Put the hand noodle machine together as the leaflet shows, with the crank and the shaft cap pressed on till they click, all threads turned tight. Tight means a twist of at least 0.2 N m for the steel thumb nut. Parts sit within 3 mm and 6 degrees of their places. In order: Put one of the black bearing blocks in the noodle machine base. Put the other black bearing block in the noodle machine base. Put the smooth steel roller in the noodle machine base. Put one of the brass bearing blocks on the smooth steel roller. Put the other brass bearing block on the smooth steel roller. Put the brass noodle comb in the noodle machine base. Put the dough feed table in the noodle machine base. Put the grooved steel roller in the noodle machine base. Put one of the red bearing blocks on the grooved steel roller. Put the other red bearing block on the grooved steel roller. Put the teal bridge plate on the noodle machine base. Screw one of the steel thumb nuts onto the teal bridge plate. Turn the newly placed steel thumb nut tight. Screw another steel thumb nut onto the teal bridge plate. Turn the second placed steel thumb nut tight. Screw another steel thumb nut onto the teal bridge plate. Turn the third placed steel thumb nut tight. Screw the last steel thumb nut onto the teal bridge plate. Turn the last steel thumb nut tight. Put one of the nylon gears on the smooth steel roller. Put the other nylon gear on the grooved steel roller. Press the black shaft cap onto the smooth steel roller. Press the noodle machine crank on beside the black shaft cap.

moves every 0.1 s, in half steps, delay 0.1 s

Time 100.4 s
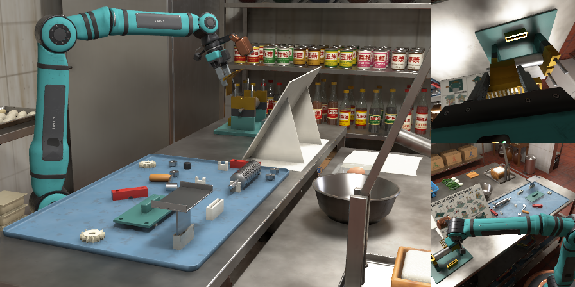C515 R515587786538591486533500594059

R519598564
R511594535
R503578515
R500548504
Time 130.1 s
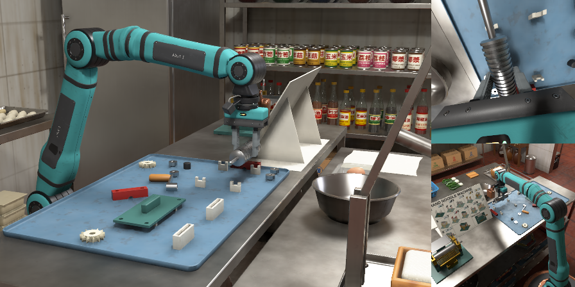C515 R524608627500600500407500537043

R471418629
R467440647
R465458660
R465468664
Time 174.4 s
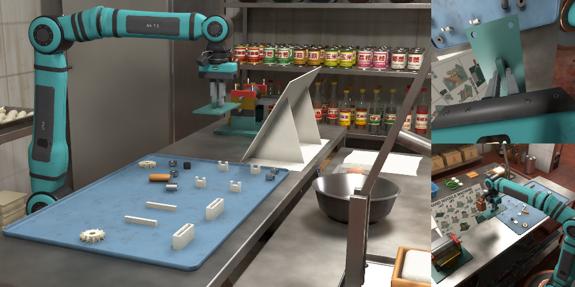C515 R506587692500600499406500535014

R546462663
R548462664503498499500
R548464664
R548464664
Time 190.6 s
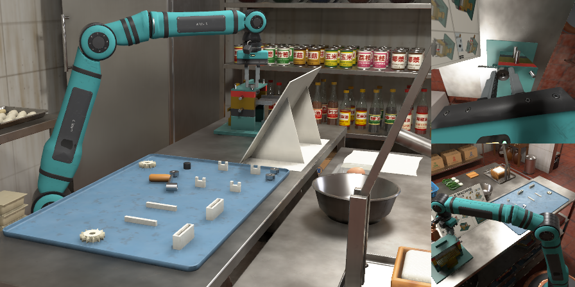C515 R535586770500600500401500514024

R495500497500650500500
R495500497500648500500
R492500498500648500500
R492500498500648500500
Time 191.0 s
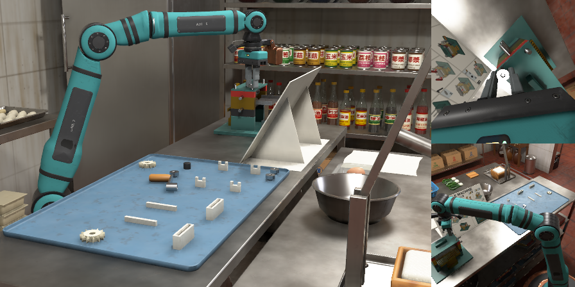C515 R535586770500600500444500583024

R492500498500648500500
R492500498502648501500
R492500498502648501500
R492500498502648501500
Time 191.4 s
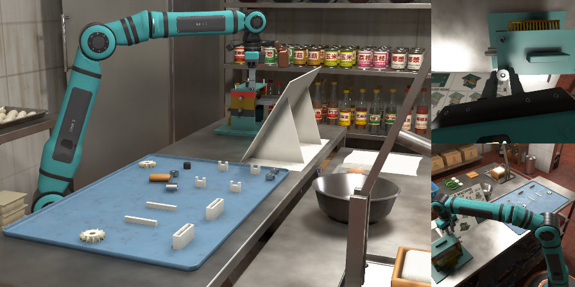C515 R535586769501600500523500597024

R494500499502648501500
R494498499501648503500
R493498501501648503500
R493498501501648503500
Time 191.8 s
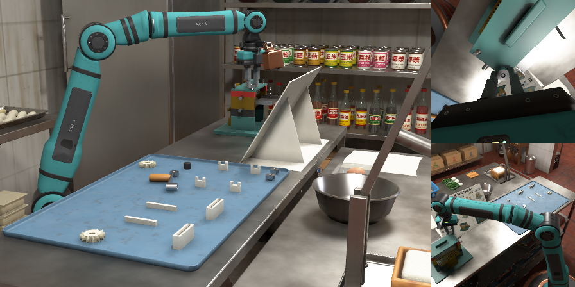C515 R535586769501600500587499549024

R493498501502648501500
R493498501502648501500
R494498499502648501500
R494498499502648501500
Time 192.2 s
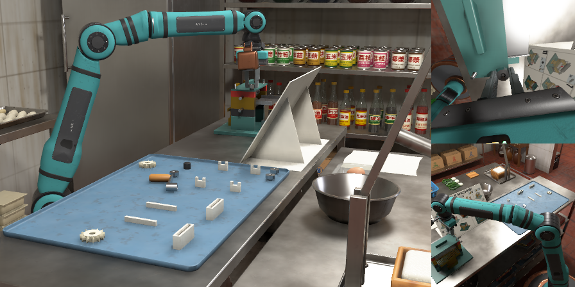C515 R535586769501600500595499468024

R496498500502642501500
R496498500502604501500
R496498500502558501510
hold
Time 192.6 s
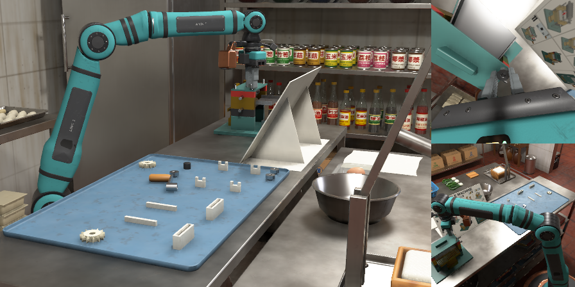C515 R535586769501600499552499414024

hold
hold
R496498498500494500500
R496498500500454500500
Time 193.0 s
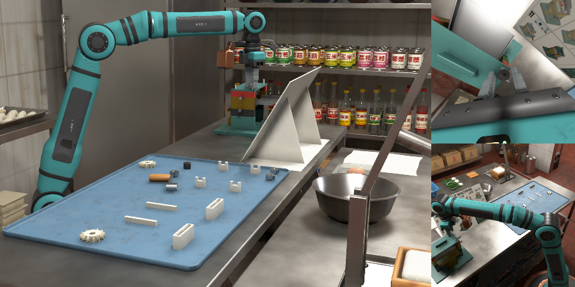C515 R535586769501600500547500412034

R496496500500410500500
R498496499500374500500
R498496499500358500500
R498498499500354500500
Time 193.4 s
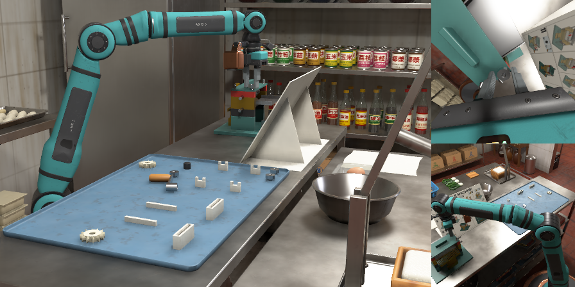C515 R535586769500600500583500444034

R496498500500352500500
R496496500498352499500
R496496498499352497500
R498496499501352498500
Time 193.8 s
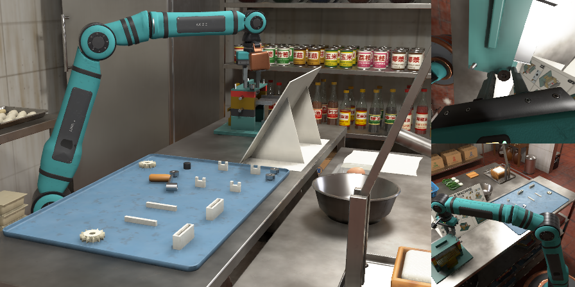C515 R535586769500600500597500524034

R498496499500352500500
R498498499500352500500
R496498498500352500500
R496496498501352498500
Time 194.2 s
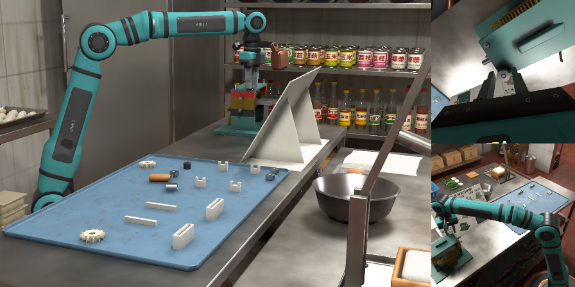C515 R535586769500600500547500588034

R496496498501352498500
R498496499501352498500
R498498499500352500500
R498498499500354500500
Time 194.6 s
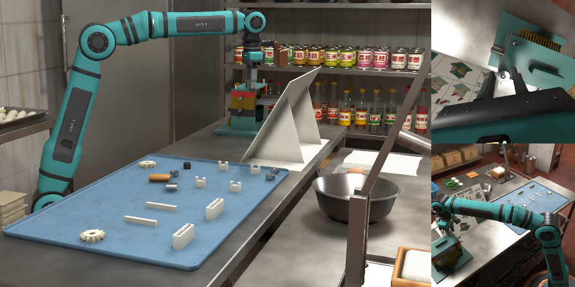C515 R535586769500600500466500594034

R496498498500354500500
R496496498500352500500
R496496498500352500500
R498496499500352500500
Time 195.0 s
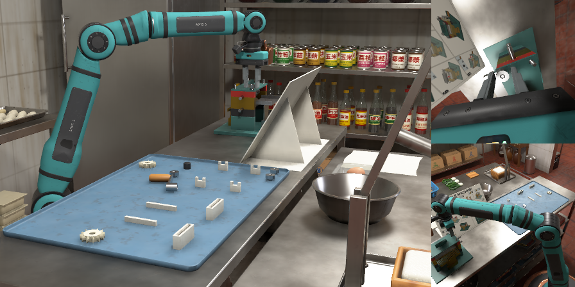C515 R535586769500600500408500539034

R497496501500352500500
R497496501500352500500
R496498500500352500500
R496498498499352502500
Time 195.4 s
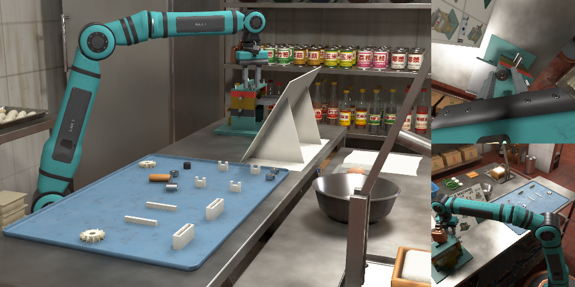C515 R535586769501600500410501457034

R498498499499352502500
R498496499500352500500
R498496499500360500500
R496496498500398500500
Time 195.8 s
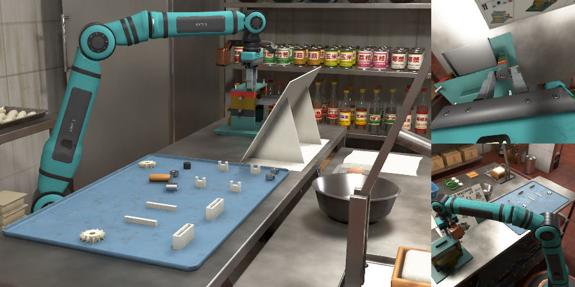C515 R535586769500600500471500404034

hold
hold
R498498499498494499466
hold
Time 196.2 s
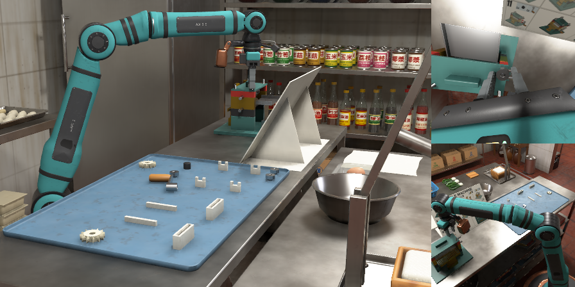C515 R535586769500600500505500400034

hold
hold
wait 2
R498496499500546500500
R498496499500594500500
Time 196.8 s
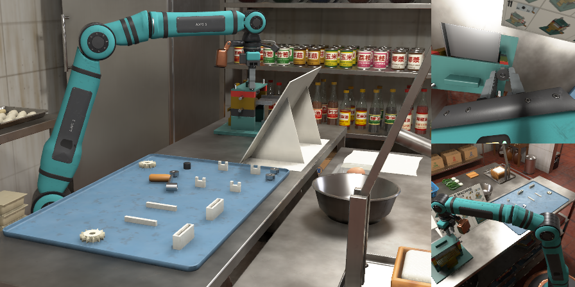C515 R535586769500600500504500400026

R498496499500630500500
R496496498500642500500
R496496498500646500500
R496496498500648500500
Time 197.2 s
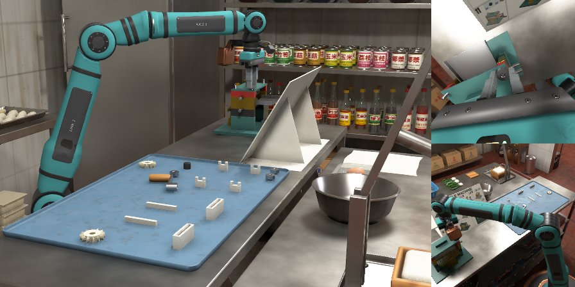C515 R535586770500600500440500420026

R496496498500650500500
R495496497500650500500
R496496495500650500500
R495496497500650500500
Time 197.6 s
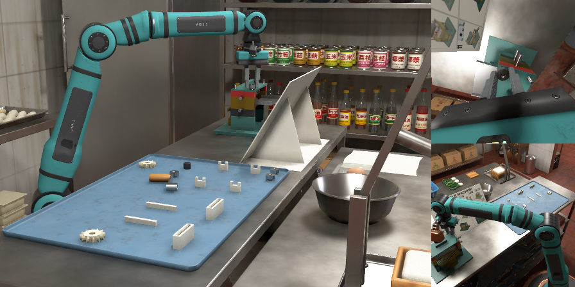C515 R535586770500600500400500491026

R493496496500650500500
R493496496500650500500
R493496496500648500500
R493496496500648500500
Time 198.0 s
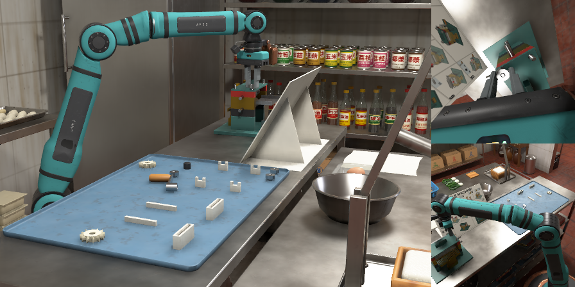C515 R535586770500600500427500568026

R493496496500648500500
R492496498499650502500
R492496498499650502500
R492496498499650502500
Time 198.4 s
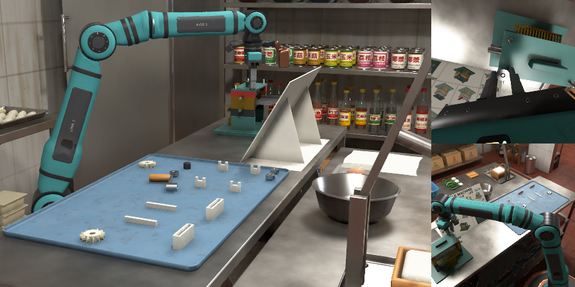C515 R536586769501600500501500600026

R492496498501650503500
R491496500502650501500
R491496500502648501500
R493496501502648501500
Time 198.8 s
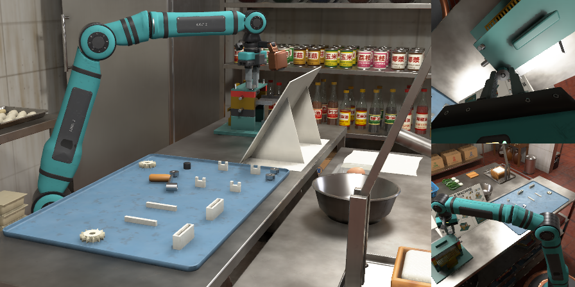C515 R535587769501600500575499566026

R493496501501648503500
R493494501501650503500
R493494501502650501500
R493494501502650501500
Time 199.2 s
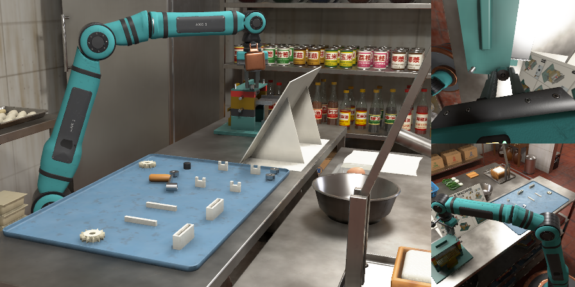C515 R535587769501600500599499489026

R495494502502648501500
R495494502502642501500
R496494500502602501500
R496494500502558501510
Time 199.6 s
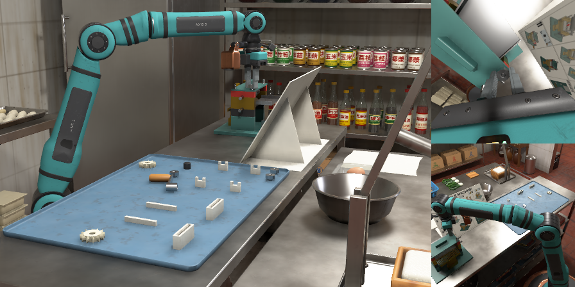C515 R535587769501600499560499420025

R496494500502524501508
hold
hold
R498498499500492500500
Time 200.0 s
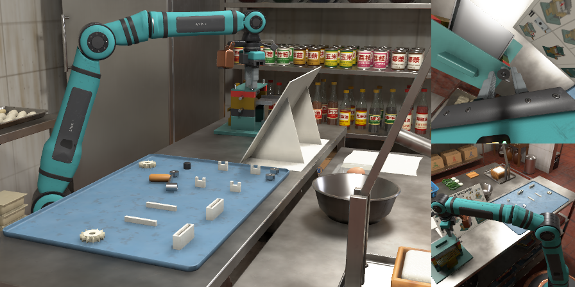C515 R535586769500600500546500411033

R498498499500454500500
R497498501500408500500
R498498499500374500500
R496496498500358500500
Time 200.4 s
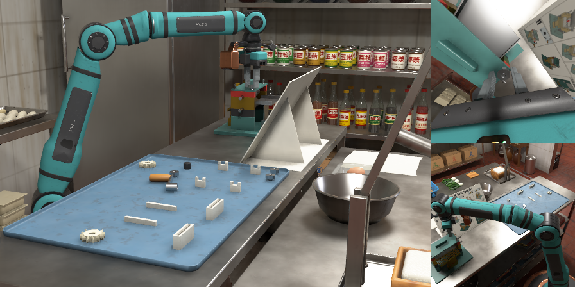C515 R535586769500600500570500429033

R496496498500354500500
R496496500500352500500
R497496501501352498500
R497498501501352498500
